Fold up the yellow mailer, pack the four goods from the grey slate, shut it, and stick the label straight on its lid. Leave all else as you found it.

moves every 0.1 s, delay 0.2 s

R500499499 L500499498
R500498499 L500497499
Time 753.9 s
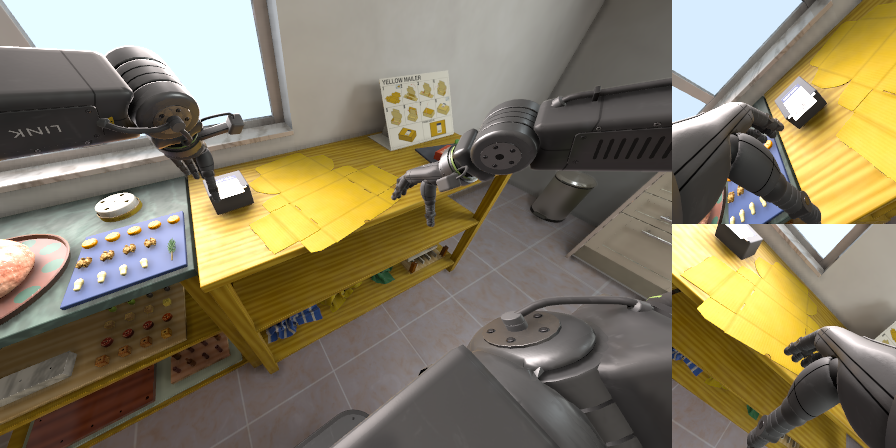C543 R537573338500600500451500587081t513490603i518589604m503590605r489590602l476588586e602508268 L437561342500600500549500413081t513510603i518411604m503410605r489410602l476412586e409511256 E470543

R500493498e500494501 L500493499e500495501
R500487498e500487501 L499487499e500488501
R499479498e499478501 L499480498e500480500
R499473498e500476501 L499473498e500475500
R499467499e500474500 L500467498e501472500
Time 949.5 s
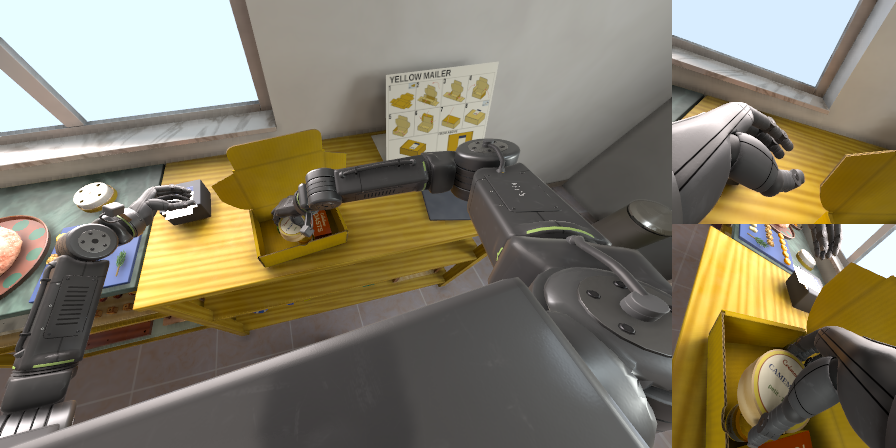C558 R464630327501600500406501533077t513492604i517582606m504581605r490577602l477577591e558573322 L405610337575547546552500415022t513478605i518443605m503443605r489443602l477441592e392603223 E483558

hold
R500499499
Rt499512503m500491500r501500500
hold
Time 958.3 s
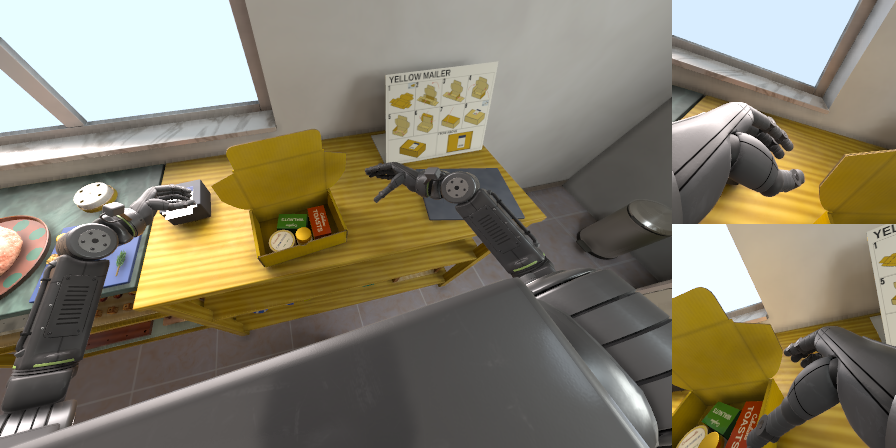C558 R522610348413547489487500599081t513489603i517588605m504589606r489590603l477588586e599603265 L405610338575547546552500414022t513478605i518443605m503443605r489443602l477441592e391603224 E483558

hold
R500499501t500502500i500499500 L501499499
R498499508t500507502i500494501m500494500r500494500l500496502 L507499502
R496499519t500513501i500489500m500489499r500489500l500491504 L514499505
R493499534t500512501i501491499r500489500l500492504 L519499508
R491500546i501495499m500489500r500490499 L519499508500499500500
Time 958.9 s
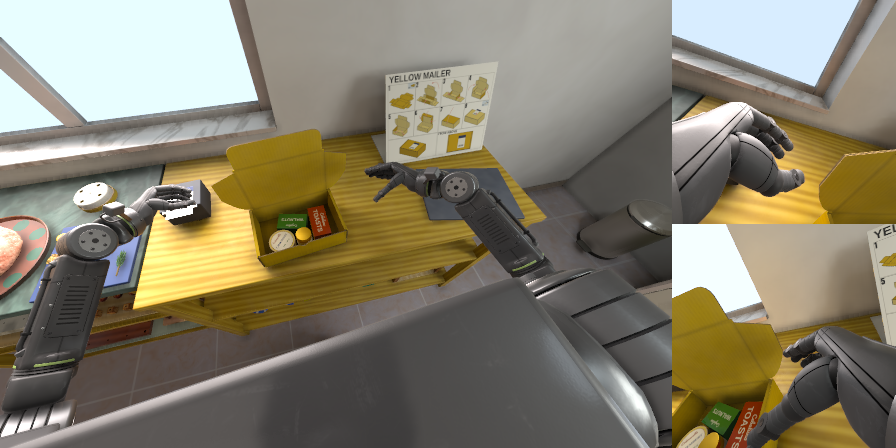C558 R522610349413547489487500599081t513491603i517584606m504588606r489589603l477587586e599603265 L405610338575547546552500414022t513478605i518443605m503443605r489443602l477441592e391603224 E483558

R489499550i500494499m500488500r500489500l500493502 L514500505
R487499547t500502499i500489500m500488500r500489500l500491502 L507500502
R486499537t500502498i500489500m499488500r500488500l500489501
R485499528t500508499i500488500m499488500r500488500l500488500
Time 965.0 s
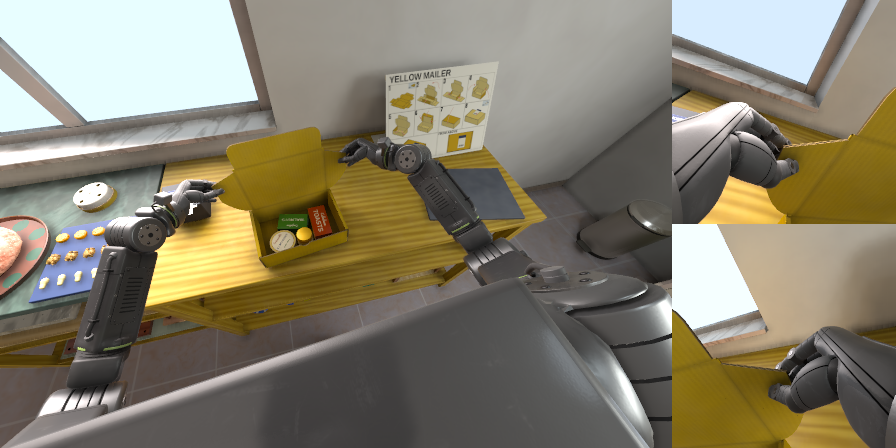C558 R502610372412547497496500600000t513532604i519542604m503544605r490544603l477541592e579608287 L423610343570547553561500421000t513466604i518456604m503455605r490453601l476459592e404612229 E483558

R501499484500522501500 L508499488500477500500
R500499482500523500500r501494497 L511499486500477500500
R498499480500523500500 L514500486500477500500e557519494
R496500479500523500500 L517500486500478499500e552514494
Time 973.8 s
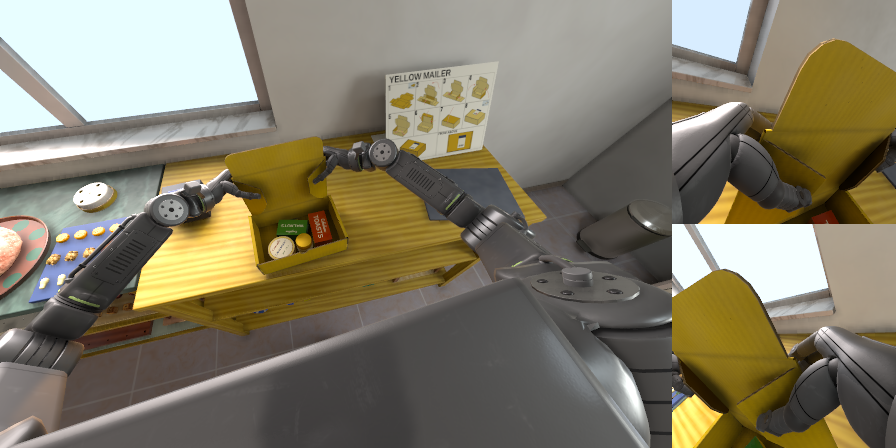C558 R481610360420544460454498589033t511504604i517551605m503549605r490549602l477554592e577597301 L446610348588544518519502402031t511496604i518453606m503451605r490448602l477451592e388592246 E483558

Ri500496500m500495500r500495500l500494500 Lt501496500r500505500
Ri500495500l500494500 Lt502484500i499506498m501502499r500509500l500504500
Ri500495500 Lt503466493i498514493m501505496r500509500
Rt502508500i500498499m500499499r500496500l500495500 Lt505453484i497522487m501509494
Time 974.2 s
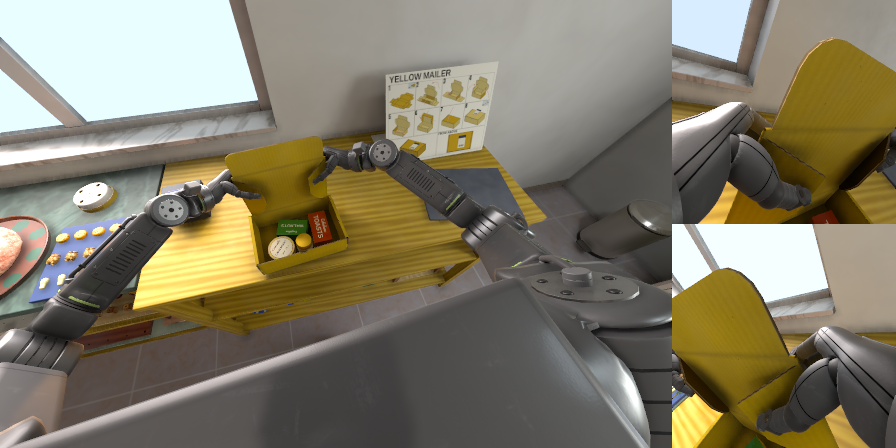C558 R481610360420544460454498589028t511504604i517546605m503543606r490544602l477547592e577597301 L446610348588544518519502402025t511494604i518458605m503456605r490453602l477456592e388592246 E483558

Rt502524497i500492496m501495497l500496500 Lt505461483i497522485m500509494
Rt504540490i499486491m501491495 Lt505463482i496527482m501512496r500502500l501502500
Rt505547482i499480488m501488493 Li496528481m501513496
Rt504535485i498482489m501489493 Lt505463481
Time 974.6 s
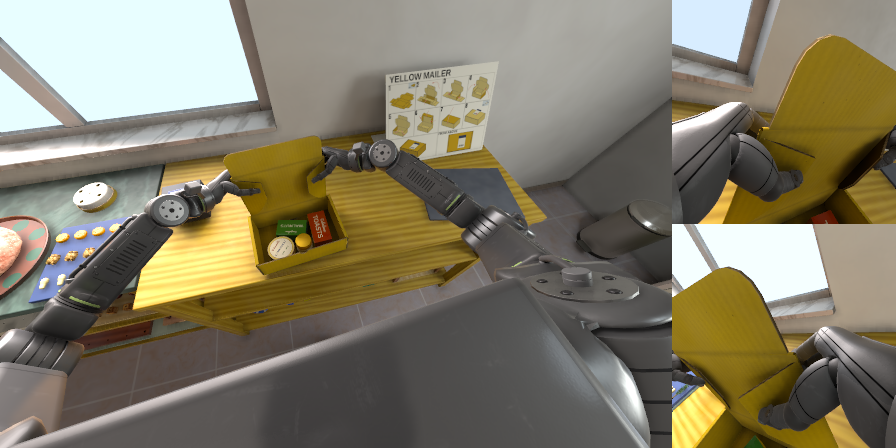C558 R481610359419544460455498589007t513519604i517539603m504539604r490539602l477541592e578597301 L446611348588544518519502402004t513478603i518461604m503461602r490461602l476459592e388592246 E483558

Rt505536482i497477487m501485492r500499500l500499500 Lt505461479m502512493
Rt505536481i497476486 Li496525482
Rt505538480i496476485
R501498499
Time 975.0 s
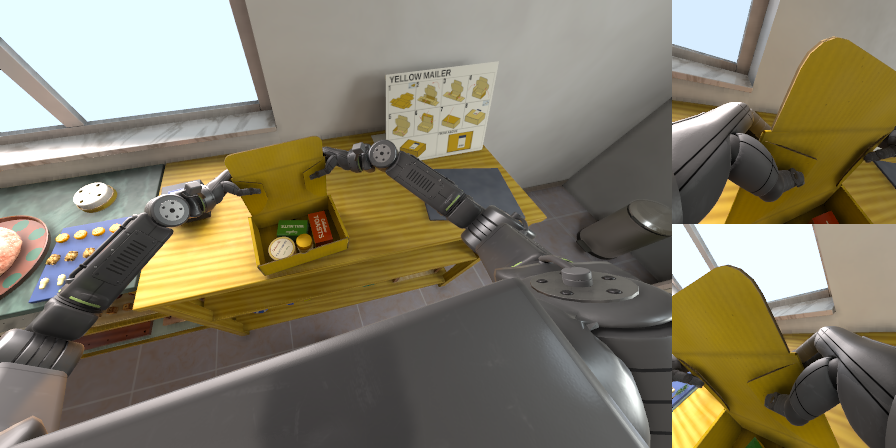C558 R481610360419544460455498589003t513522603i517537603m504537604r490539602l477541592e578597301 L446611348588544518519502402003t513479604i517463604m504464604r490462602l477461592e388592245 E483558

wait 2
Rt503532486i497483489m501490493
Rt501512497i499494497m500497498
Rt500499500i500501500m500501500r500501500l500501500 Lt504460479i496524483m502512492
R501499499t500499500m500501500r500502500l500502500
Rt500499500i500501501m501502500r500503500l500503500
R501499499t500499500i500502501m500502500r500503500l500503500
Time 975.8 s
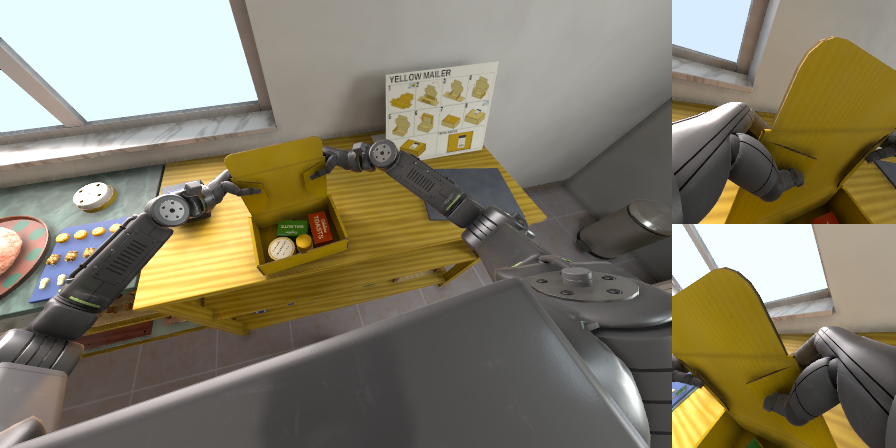C558 R481610360419544460455498589006t513519604i518537604m503537604r490539602l477541592e578597301 L446611348588544518519502402003t513479604i517463604m504464604r490462602l477461592e388592245 E483558

Rt500498499i500507500m500508500r500507500l500508500
Rt500495499i500519500m500515500r500513500l500515500 Lt503460479i496524484m502513491
Rt500491499i500528498m500524501r500523501l500519500
Rt501486500i499526500m500524501r500523500l501517500
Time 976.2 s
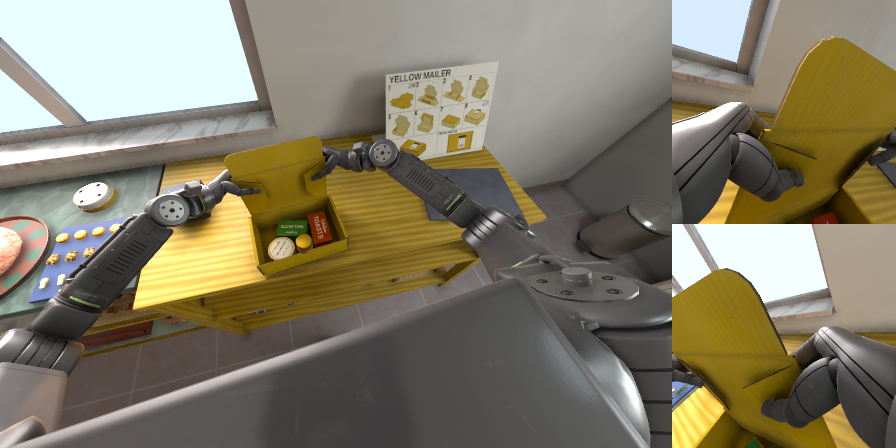C558 R481610360419544460455498589013t512515604i518540605m504540604r490542602l477544592e578597301 L446611348588544518519502402003t512479604i517463604m503464604r490462602l477461592e388592246 E483558

Rt501481500i500521501m500522501r500517500l500521499
Rt501482499m500515500r500514499l500516499
Rt501487498r500509499
Ri500502500 Li496523484m502514490
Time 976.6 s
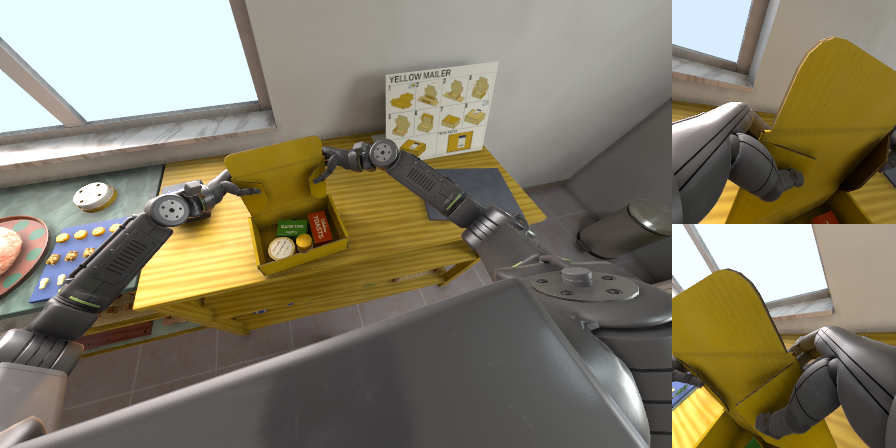C558 R481610360419544460455498589062t512496604i517572605m503569606r490568603l477571592e578597301 L446610348588544518519502402003t512479604i517463604m504464604r490462602l477461592e388592246 E483558

Rt501498500r500503500
Rt501501501
Rt502504501
Rt502506502
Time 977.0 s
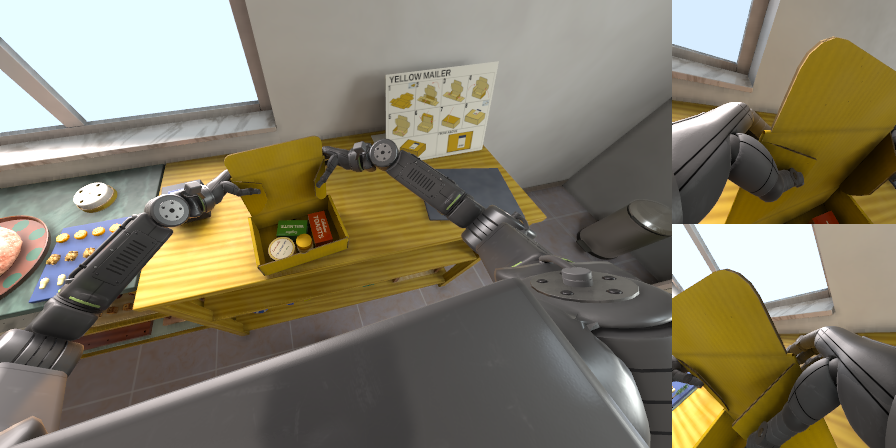C558 R481610360419544460455498589076t512487602i518575605m503575605r490576602l477577591e578597301 L446610348588544518519502402003t512479604i518463604m504464603r490462602l477461592e388592246 E483558

Rt501506502 Li496522485m502514489
Rt501506501
Rt501507501
Rt501506501
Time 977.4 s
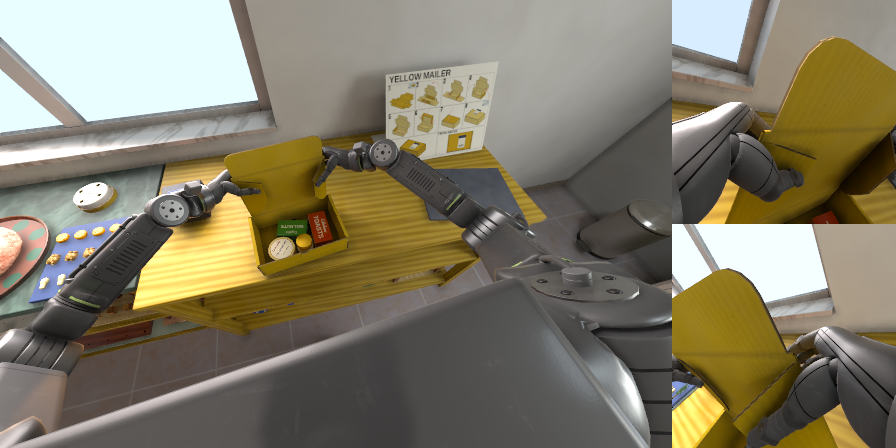C558 R481610360419544460455498589072t513491604i518575605m503575605r490576602l477577591e578597301 L446610348588544518519502402003t512479604i518463604m504464603r490462602l477461592e388592246 E483558

Rt500506501
hold
hold
Rt500504500 Lt502460480i496522486m502515489
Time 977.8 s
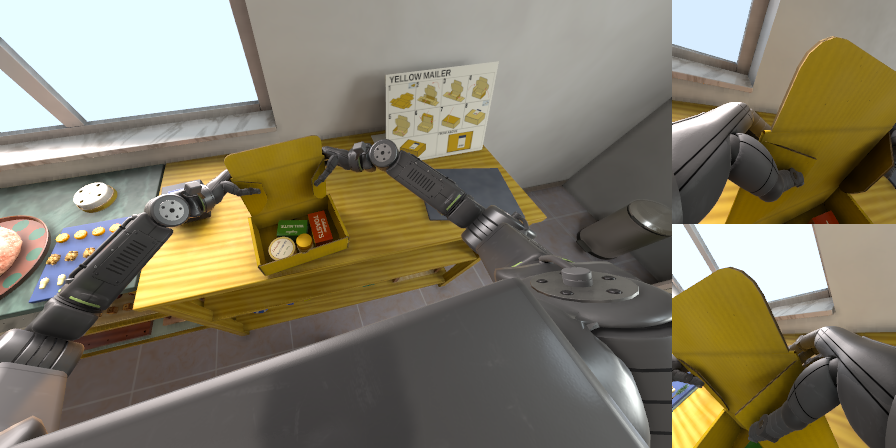C558 R481610360419544460455498589067t513495604i518575605m503575605r490576602l477577591e578597301 L446611348588544518519502402003t512479604i518463604m504464603r490462602l477461592e388592246 E483558

hold
Rt499504500
hold
Rt499503501
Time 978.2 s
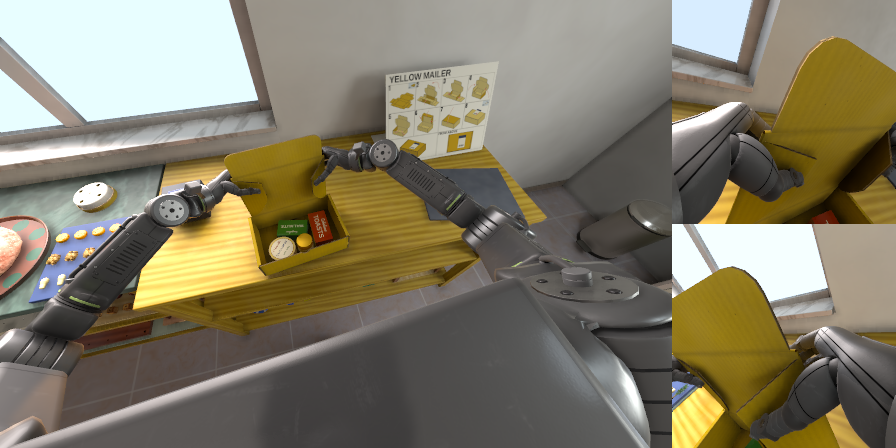C558 R481610360419544460455498589066t513497604i518575605m503575605r490576602l477577591e578597301 L446611348588544518519502402003t512479604i518463604m504464603r490462602l477461592e388592246 E483558

R502499500t500502501 Lm502516488
R512499501
R525499503
R540499506499500499500e520492494
R548499507498501499500t499501500e524490492 L501499498501500501500
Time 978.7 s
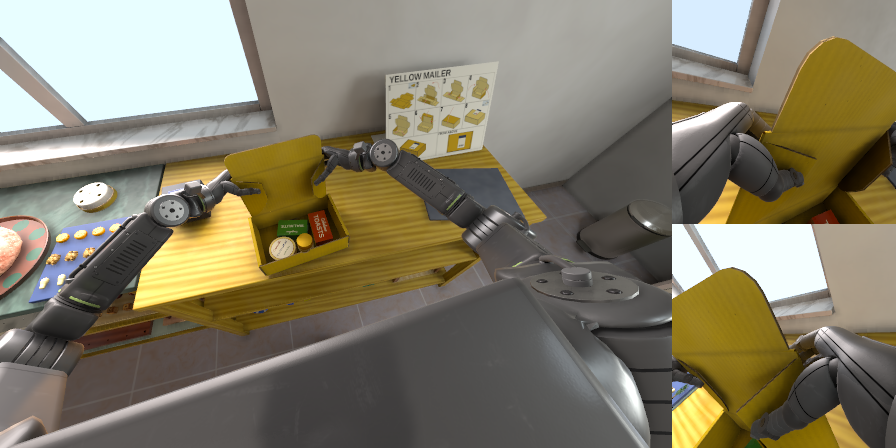C558 R483610360419544460455498589065t513497605i518575605m503575605r490576602l477577591e580596300 L446611348588544518519502402003t512479604i518463604m504464603r490462602l477461592e388592246 E483558

R547496501500501497500t500499500 L502499495504500502500
R539493494502502496500t500499499 L504499490509501503500i496521486m502516487
R528489486504502494500t500501499 L506500484514501505500
R519488481505503494500t500503500 L507501479519501506500
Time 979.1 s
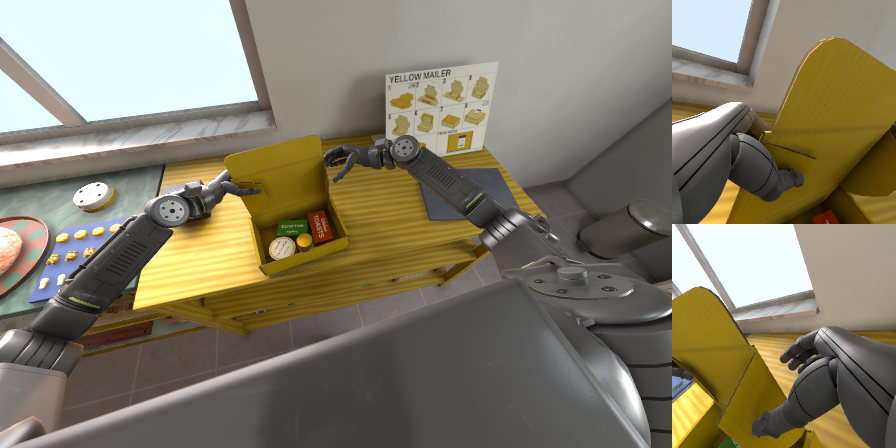C558 R496610362420544460456500590064t513499605i518575605m503575605r490576602l477577591e586594298 L446611347588544519520503402003t512479604i518463604m504464603r490462602l477461592e388592245 E483558

R513487479505503493500t500504500 L508503476522501507500
R511486479505502493500 L509505474523502508500t501460480i496520487m502517487
R509486479505502493500 L509507475522503510500
R509487479506502493500t500501500 L509509475521505511500
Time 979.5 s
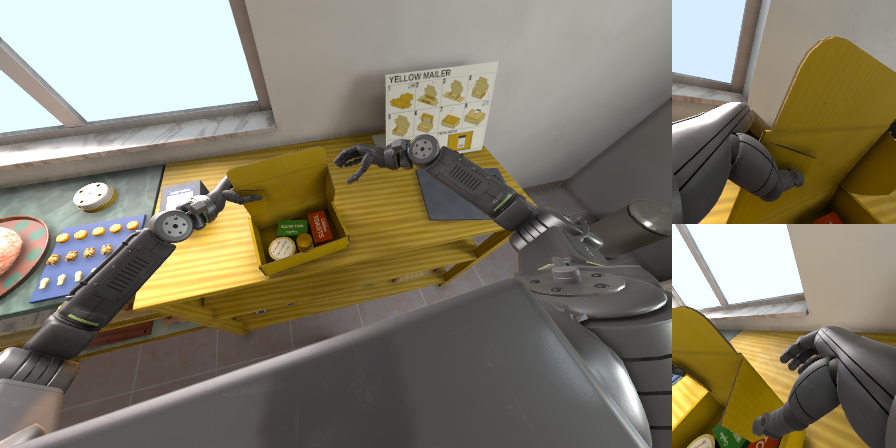C558 R504606356422553466459498591062t513501605i518575605m503575605r490576602l477577591e598586293 L448611341585545528517526405003t512479604i518463604m504464603r490462602l477461592e388597236 E483558

R509488478506503493500 L508512476521507512500
R508487478506503493500 L508514476521508512500
R508487478505503493500 L507516477520508513500
R504487477505502493500 L507517479519507513500
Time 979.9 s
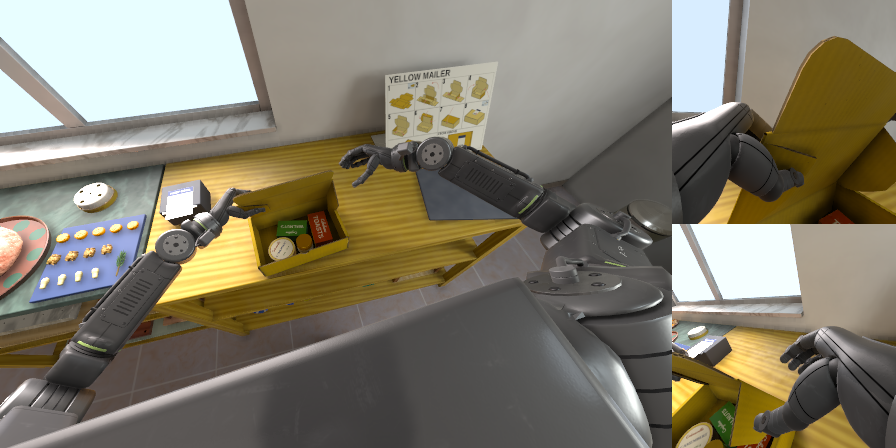C558 R507603351426560471461496592060t513503605i518575605m503575605r490576602l477577591e604580290 L450613335581547534510547412004t512479604i518463604m504464603r490462602l477461592e393604229 E483558

R490488472506503492500 L506517483515506512500m503518485
R472489467507503491500 L505515487511504510500
R454492467507503492500 L503511492506503507500t500462480i496522486m503520484
R442496471506503494500
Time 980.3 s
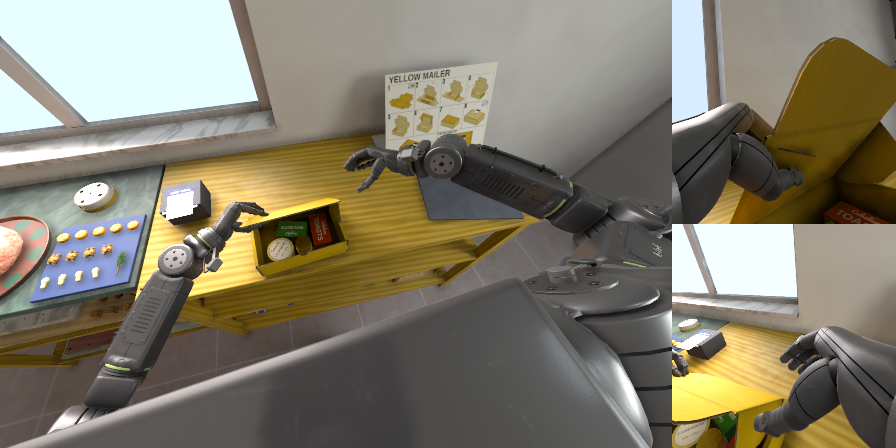C558 R509599344430568478464493593060t513503605i518575605m503575605r490576602l477577591e609573288 L452617328577549540496567426004t512478604i518461604m504462604r490462602l477461592e405614222 E483558

R435499475505503495500
R433500476505503496500 Lt500463481i496524485m503521483
R433499475504502496500
R435499475504502496500
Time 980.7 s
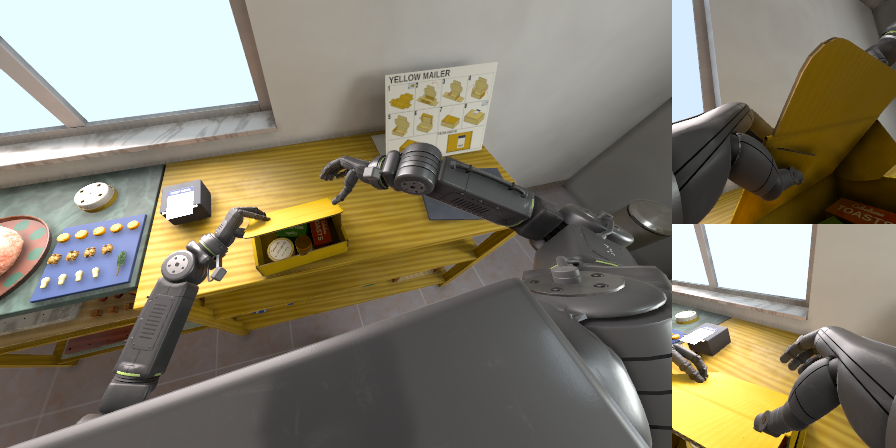C558 R489598333436576486467489594060t513503605i518575605m503575605r490576602l477577591e591591296 L453619327576549543493572431004t512478603i518460605m503462604r490462602l477461592e409616220 E483558

R445500478503501496500e435523518
R457500483503501497500e449514512
R475500490
hold
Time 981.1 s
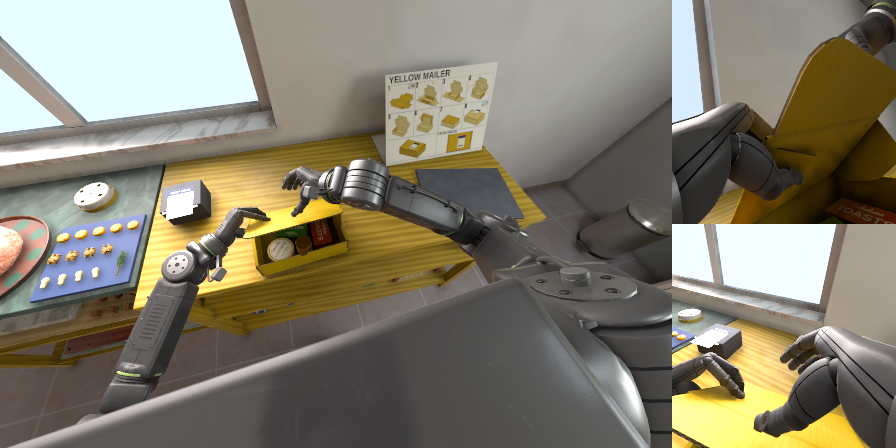C558 R469598325440579490468487594060t513503605i518575605m503575605r490576602l477577591e569601303 L453619327576549543493572431004t512478603i518460605m503462604r490462602l477461592e409616220 E483558

hold
R500499499500500500500 Lt499463481
hold
hold
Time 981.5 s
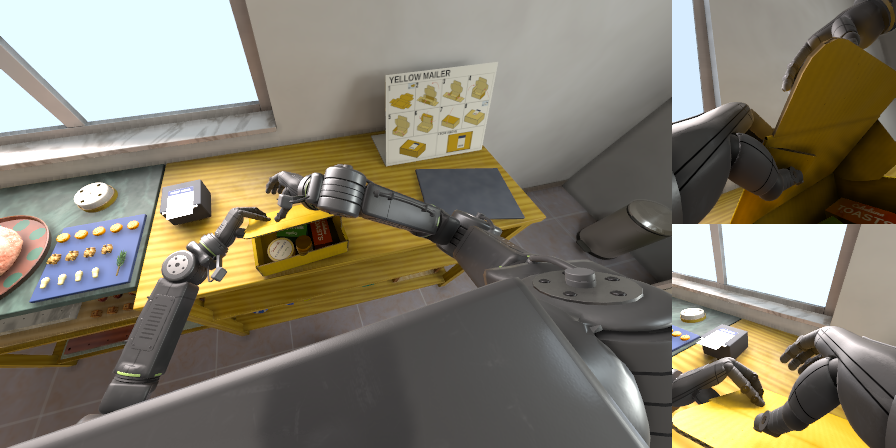C558 R464598324440580492468486594060t513503605i518575605m503575605r490576602l477577591e566601303 L453619326576549543493572431004t512478603i518460605m503462604r490462602l477461592e409616220 E483558

hold
R501500500
R501501499
R502505494500501500500 L501504499498502503500
R503509488500502500500 L501505498498502504500t498463481i496523486
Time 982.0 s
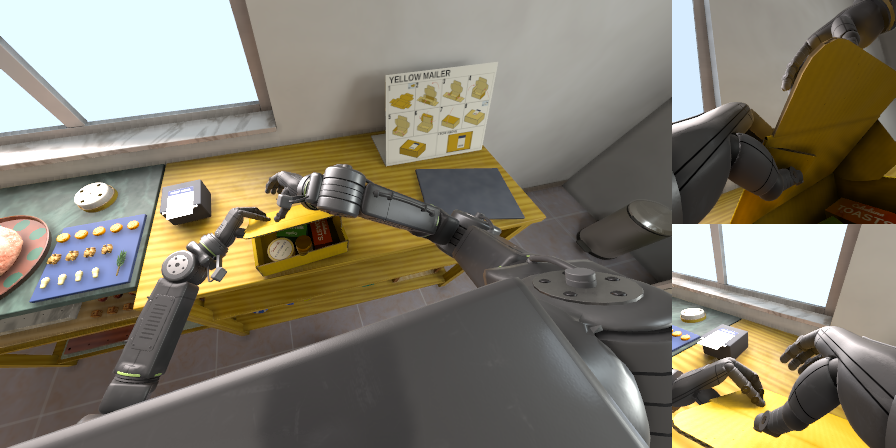C558 R464598324440580492468486594060t513503605i518575605m503575605r490576602l477577591e566601303 L453619326576549543493572431004t512478603i518460605m503462604r490462602l477461592e409616220 E483558

R504514484501502500500 L502506498499502504500
R505517483 L502506497499502505500
R505519484504501501500
R505521486506500502500
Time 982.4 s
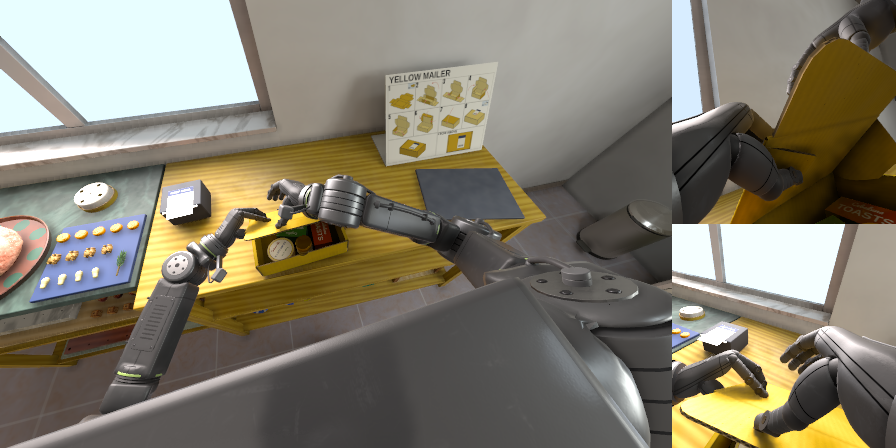C558 R465601320440580493470486594060t513503605i518575605m503575605r490576602l477577591e566603301 L453619326576549543492573432004t512478603i518460605m503461604r490462602l477461592e409616219 E483558

R504523489508500503500
R503525492509500503500t498497500 L501501500r501506497
R501527496509500503500t496496500
R499528500510500503500e510508482 L501501499497501504500
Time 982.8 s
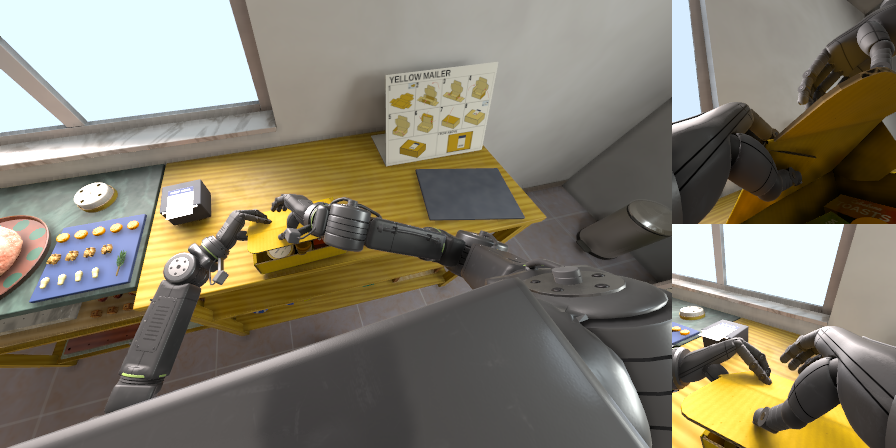C558 R466608316439579498471479593057t516505605i518575605m503575605r490576602l477577591e570607295 L454620326576548544491574434004t511477603i518461605m503461604r490461602l477461592e411617219 E483558

R498527504510500503500t494496499 L501502498497501505500
R498526507510500503500t494495499 L501503497498501506500
R497524510510500503500t493496499 L502504496499501507500
R497522512510500503500 L502506496500502507500
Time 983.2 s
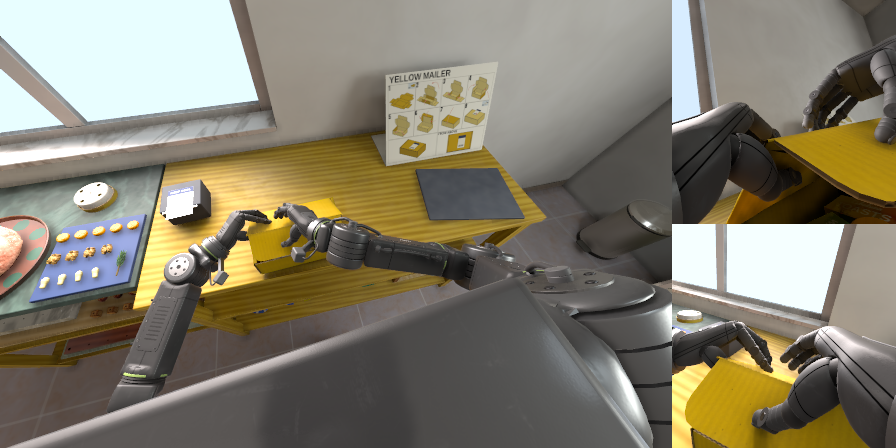C558 R466616317436577506472469591059t516503605i518575605m503575605r490576602l477577591e574609289 L454620326576548544490575435004t511477603i518461605m503461604r489462602l477461592e412617219 E483558

R497518513509500502500t493499499 L502506496500502507500
R497513512507501502500t493500500 L502506497499501507500
Rt492501500 L502504498498501507500
hold
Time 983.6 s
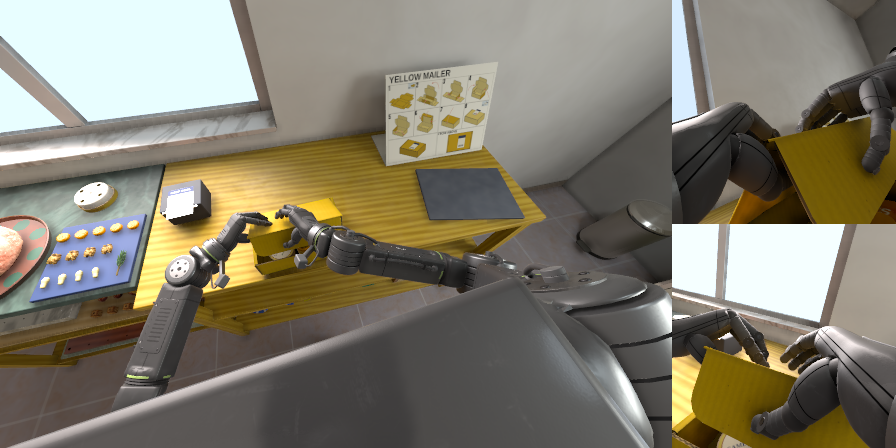C558 R464622321434573514473458587063t515500604i518575605m503575605r490576602l477577591e574612285 L454622325574548546487578439004t511477603i518460605m503461604r489463602l477461592e414618218 E483558

Rt492502500
R501503502501500500500t492503500
hold
Rt492503500
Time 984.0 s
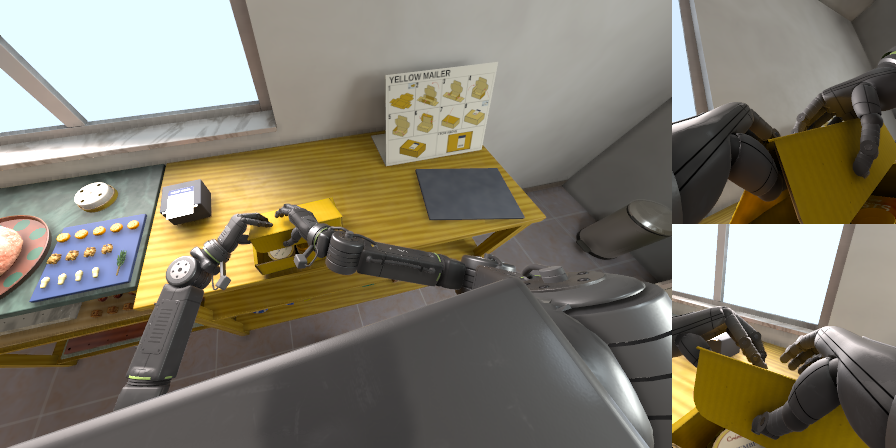C558 R464623322433573515473457586062t514501604i518575605m503575605r490576602l477577591e574612284 L454622324574548546486579440004t511477603i518460605m503461604r489463602l477461592e414619218 E483558

hold
hold
Rt491502499
L501503499
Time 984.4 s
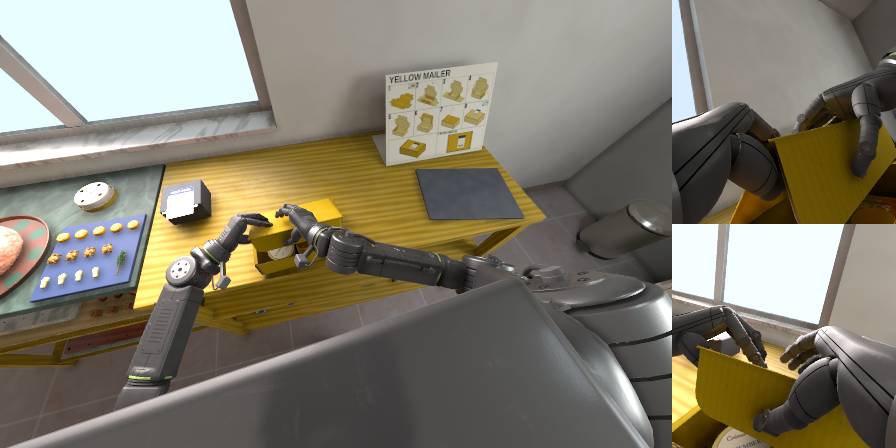C558 R464623322433573515473457586060t513503605i518575605m503575605r490576602l477577591e574612284 L454622324574548546486579440004t511477603i518460605m503461604r489463602l477461592e414619218 E483558

R501505501 L502504498497501506500
R501509500 L502507497499501508500
R501514499t492502499 L503510494502501511500
R502518498 L504514493505502513500
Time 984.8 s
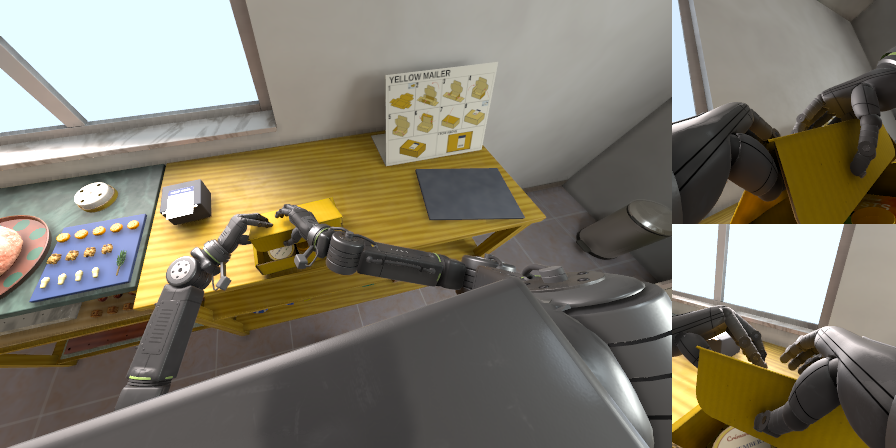C558 R464624322433573515473457586060t513503604i518575605m503575605r490576602l477577591e574612284 L454623324574548547485580441004t511477603i518460605m503461604r489463602l477461592e415619218 E483558

R502519497 L504514493505502513500
R502517497e502502493 L503513495503501512500
Re501501496 L502509497499501510500i495525485r502504498
hold
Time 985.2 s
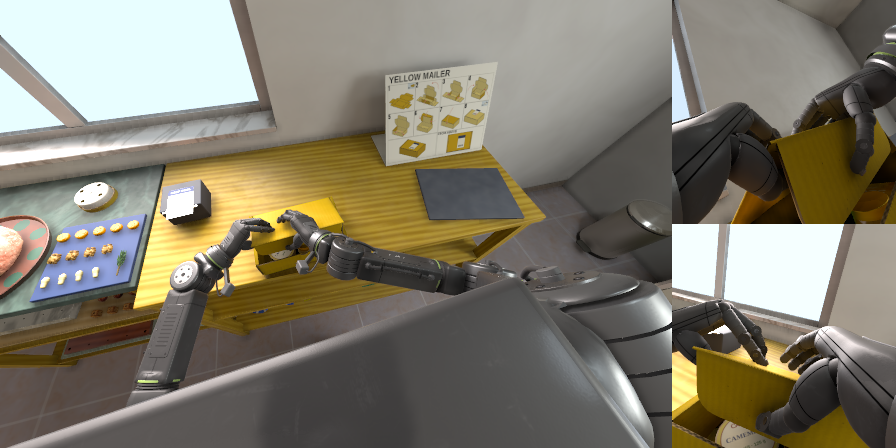C558 R465629321433573516473457586059t511504604i518575605m503575605r490576602l476577591e574614281 L455626322570548552478584451005t511477603i518459605m503460605r489463602l477461592e419621217 E483558

Rt494501500
hold
Rr499498500
hold
R500504501 L501504500494500507500
R500505500t495501500 L501505499495500507500
R501507499 L501506499496500508500
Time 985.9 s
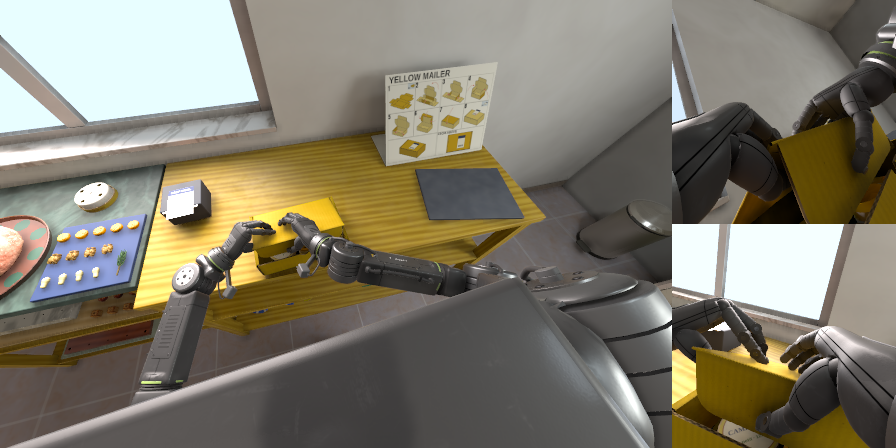C558 R465630320433573516473457586060t511503604i518575605m503575605r490577602l477577591e575614280 L455627322570548553477585453005t512477603i518459605m503460605r490463602l477461592e420621217 E483558

R501507499 L501506499497500507500
R501507499t496501500r500497500 L501506499t500464482r501503498
Rr500496500 L501505500495500507500
Rr499495500
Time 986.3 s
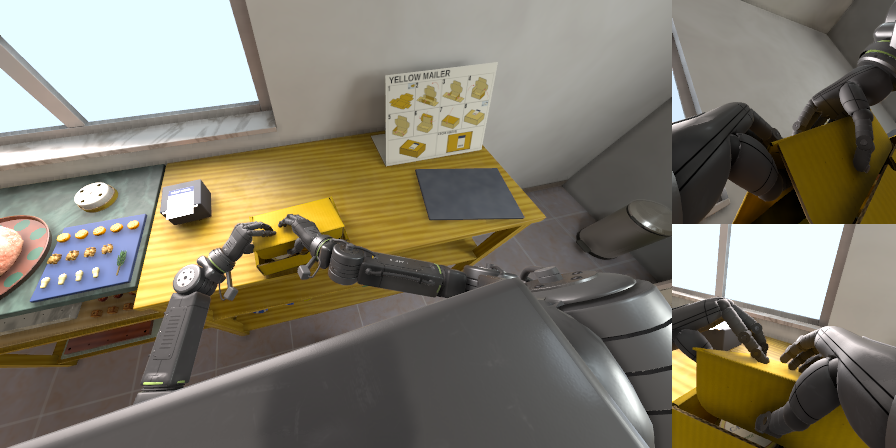C558 R465631320433573516473456586060t511503604i518575605m503576605r490578602l477578591e575614280 L455628321569548554475586456005t512477603i518459605m503460605r490463602l477461592e420621216 E483558

hold
Rt497502500r499494501 L500503501494499506500
Rt497503500
Rt498503500r499493501
Lr500502499
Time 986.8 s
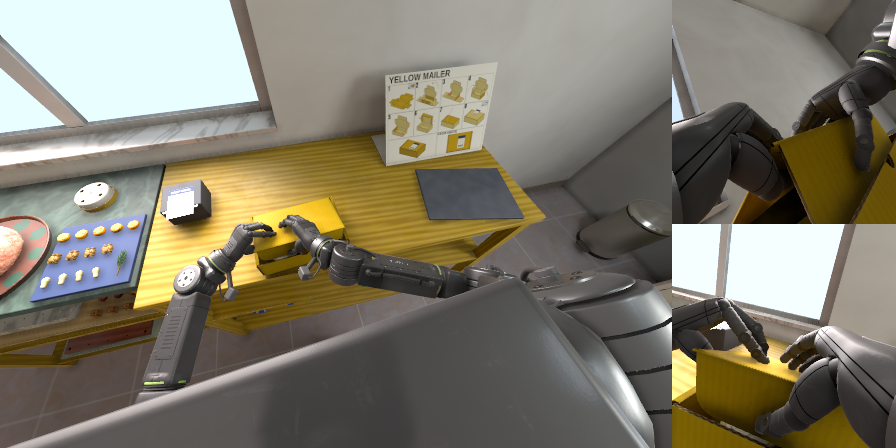C558 R465631320433573516473456586061t511502604i518575605m503576605r490578602l477578591e575614279 L455628321569548555475586456005t512477603i518459605m503460605r491462602l477461592e421621216 E483558

R502501498498500499500
R504498494496500499500r499492501
R506495491494501498500t498503500
R508493488494501498500
R509492488494501498500t499504500r500488500
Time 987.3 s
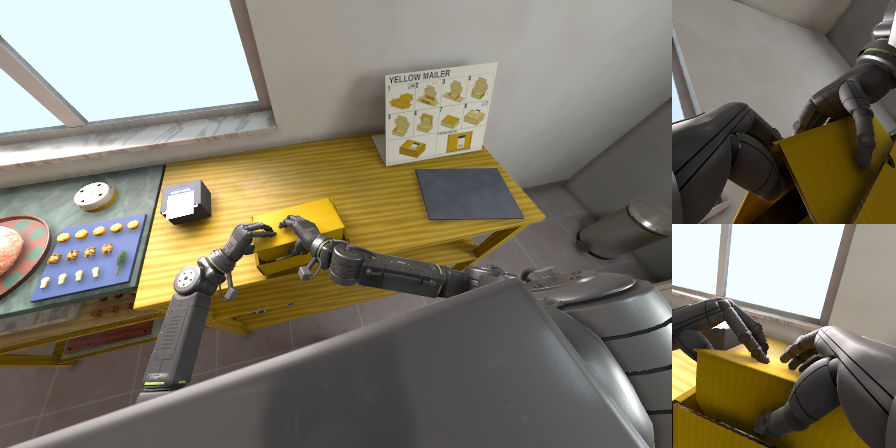C558 R466630318434573515473458586061t511502604i518575605m503576605r489580602l477578591e576614279 L455628321569548554475586456005t512477603i518459605m503460605r490462602l477461592e421621216 E483558

R509491487494500498500
Rt502500500r501487499
R503497494t502498500r501486499l500498501
Rt502498500l500499500
